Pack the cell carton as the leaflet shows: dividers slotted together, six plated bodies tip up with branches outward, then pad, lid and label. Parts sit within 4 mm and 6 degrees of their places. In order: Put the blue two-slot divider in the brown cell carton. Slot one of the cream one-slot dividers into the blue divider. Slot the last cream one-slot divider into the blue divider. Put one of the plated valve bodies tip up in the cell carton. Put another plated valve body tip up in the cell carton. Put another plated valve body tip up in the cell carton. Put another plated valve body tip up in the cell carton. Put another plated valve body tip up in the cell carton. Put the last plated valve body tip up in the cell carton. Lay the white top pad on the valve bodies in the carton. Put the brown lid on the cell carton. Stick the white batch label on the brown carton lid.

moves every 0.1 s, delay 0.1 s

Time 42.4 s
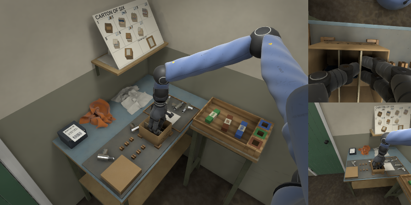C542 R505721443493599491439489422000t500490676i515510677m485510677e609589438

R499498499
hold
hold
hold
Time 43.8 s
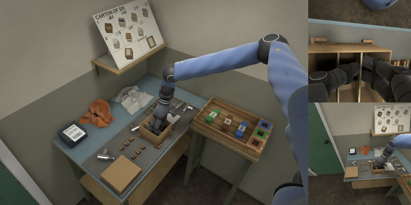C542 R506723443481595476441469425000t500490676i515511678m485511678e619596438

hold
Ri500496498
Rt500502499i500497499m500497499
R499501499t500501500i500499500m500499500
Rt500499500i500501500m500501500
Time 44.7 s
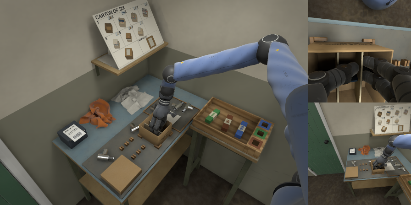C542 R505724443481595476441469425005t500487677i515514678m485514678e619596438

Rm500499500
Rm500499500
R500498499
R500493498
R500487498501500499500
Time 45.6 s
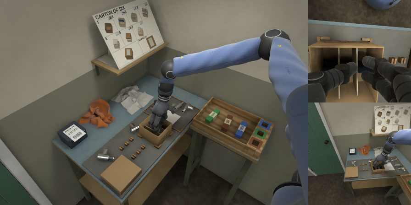C542 R504713443486598484440479423008t500484677i515514678m485515678e614586437

R454484480504491498500
R452492480504491499500t500495500i500505500m500504500e449492501
R452496479504491499500t500487500i500513500m500512500e447494499
R452497479504491500500t500480500i500521500m500520500e448497497
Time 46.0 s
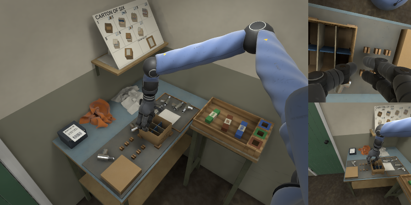C542 R485707435490599488450485415013t500482677i515516678m485517678e591582438

R452500478505491500500t500475500i500525500m500525500e448499495
R452502478505492500500t500480500i500521500m500521500e447501493
R452506478504492501500e450505492
R452508479504491501500e451506490
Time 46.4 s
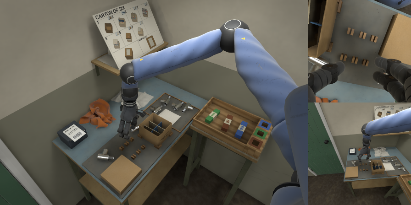C542 R463708426492599493462491408065t500455677i515543678m485542678e568581434

R453511480505491501500i500502500e450509488
R454515480505492501500e450511486
R458521481504493501500e455514486
R465527483503493501500e461519487
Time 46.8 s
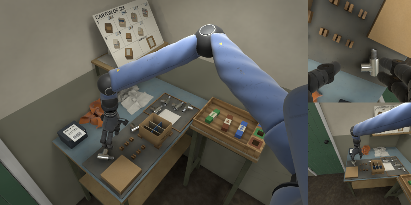C542 R442715417492600498475496403071t500453677i515546678m485546678e545585428

R477528489503495502500
R489523494
R498512498
hold
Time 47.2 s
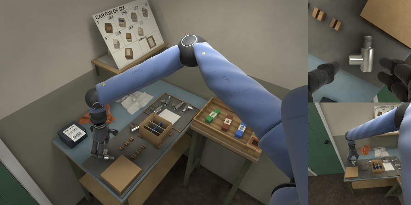C542 R433726413491600500481499402071t500453677i515546678m485546678e538592425

R500499498
R500499498500500500500
R500500498
R500505497500497500500
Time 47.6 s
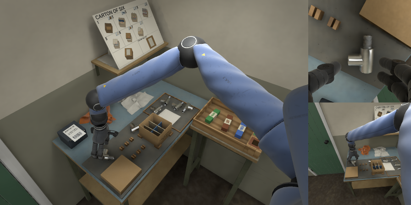C542 R433726413491600500481498402071t500453677i515546678m485546678e538592425

R500511495500495500500
R500515496
R500516498
R500515499
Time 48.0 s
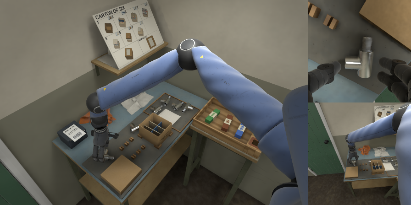C542 R433731412491600500485498401071t500453677i515546678m485546678e537595425

R500512499
R500507499
R500503499e496504498
R500501499e496500498
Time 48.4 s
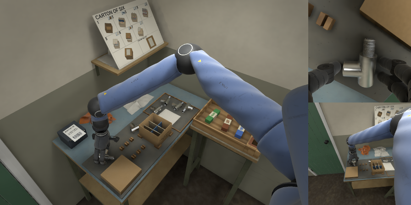C542 R433737412491600499485498401071t500453677i515546678m485546678e536599425

Re498502499
hold
hold
hold
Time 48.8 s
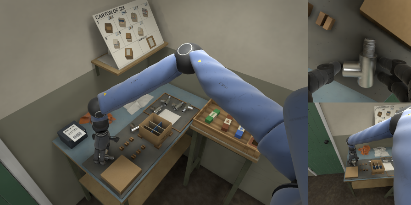C542 R433737412491600499485498401071t500453677i515546678m485546678e535598425

R500500499t500504500i500496500m500496500
Rt500512500i500488500m500488500
hold
Rt500512500i500488500m500488500
Rt500513500i500488500m500502500
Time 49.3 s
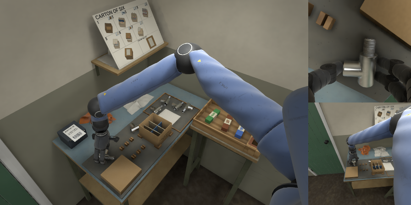C542 R433737412491600500485498401055t500461677i515539678m485537678e535598425

Rt500500499i500492500
Rt500508497i500495498m500493498
R501500498t500516495i500488497m500485497
R501496499500499500500t500523493i500483496m500481496
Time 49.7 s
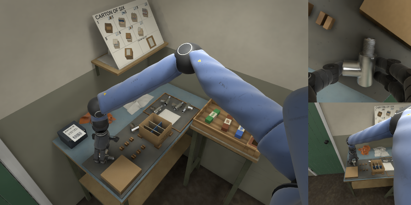C542 R433737412491600499485498401053t500462677i515537678m485538678e535598425

R501492500500495500500i500483496
R499489501501483500500i500482496m500482496
R497489503501470500500
R496491504500464500500
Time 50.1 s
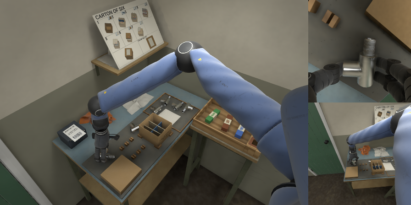C542 R433735413491600498504498400049t500465676i515537678m485536678e535594424

R496493504500463499500e484483490
R497496504504466493500e469491482
R496495503509469487500e453499472
R495497500512470484500e447504466
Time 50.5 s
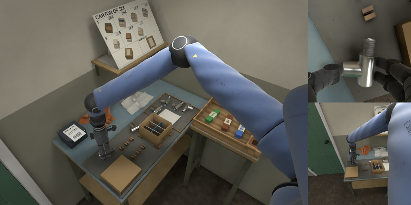C542 R432733415500600499555499417049t500465676i515537678m485536678e523589416

R495496499515470484500e450506465
R497498499518470486500e454505465
R498498500520471488500
R499498499522471490500e465498468
